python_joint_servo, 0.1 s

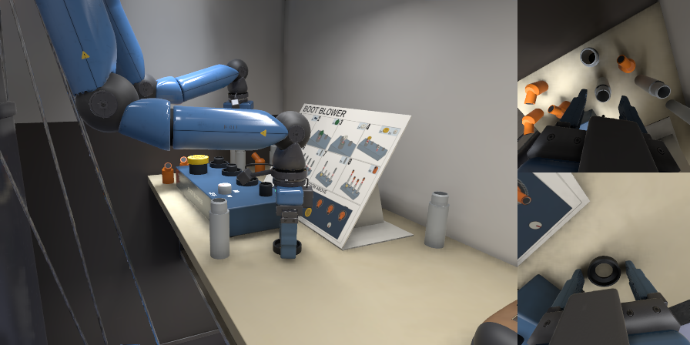R joints 3 7 80 0 -87 14, 476 -233 16, 0 0 -100, -29 -96 0, 78. L joints 18 14 93 -6 -100 42, 513 380 141, 7 13 -99, 88 -48 0, 60. Torso joints 786. Base. Camera 238 -887 330, 25 94 -24, 97 -26 1
right.servo_j([0.044, 0.123, 1.391, 0.002, -1.517, 0.248])
right.gripper.move(0.078)
left.servo_j([0.314, 0.243, 1.618, -0.104, -1.749, 0.729])
left.gripper.move(0.060)
torso.move(0.786)
base.move(0.000, 0.000, 0.000)

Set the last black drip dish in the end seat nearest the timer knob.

right.servo_j([0.044, 0.124, 1.387, 0.002, -1.511, 0.248])
right.gripper.move(0.053)
